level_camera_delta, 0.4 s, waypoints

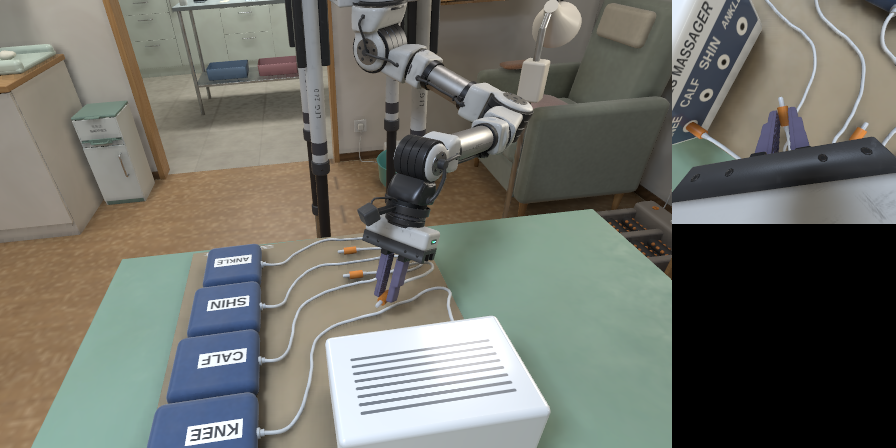R 57 501 524, -25 90 -35, -78 3 63, 14. Base. Camera 574, -3 57 82, 100 6 0

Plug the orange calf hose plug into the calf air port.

R527502472502451502486 B500500500
